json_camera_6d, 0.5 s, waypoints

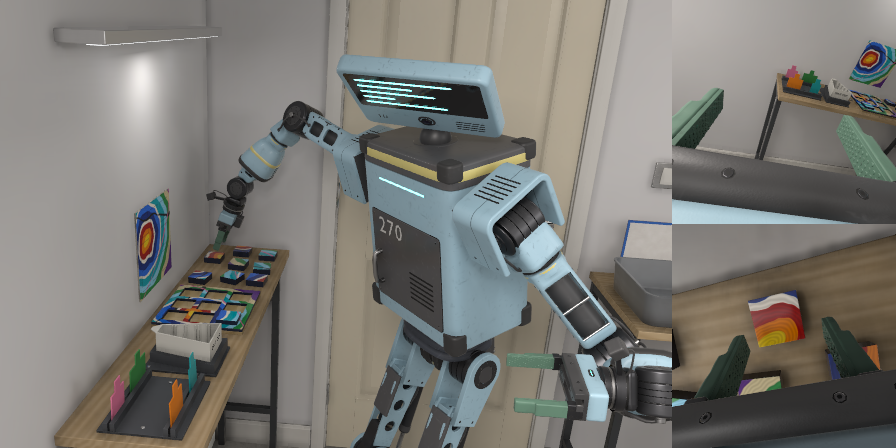R -384 61 2041, -37 87 33, 10 -32 94, 71. L 286 247 965, -99 -3 16, 16 -35 92, 110. Base. Camera 782, 5 -95 -31
{"right": {"position": [-0.384, 0.061, 2.041], "rotation": [-0.923, -0.384, -0.033, 0.098, -0.315, 0.944], "gripper": 0.071}, "left": {"position": [0.286, 0.247, 0.965], "rotation": [-0.027, -0.936, -0.351, 0.162, -0.351, 0.922], "gripper": 0.110}, "base": [0.000, 0.000, 0.000]}

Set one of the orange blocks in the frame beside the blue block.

{"right": {"position": [-0.402, 0.099, 2.048], "rotation": [-0.922, -0.387, -0.026, 0.106, -0.315, 0.943], "gripper": 0.071}, "left": {"position": [0.286, 0.247, 0.965], "rotation": [-0.027, -0.936, -0.351, 0.162, -0.351, 0.922], "gripper": 0.110}, "base": [0.000, 0.000, 0.000]}
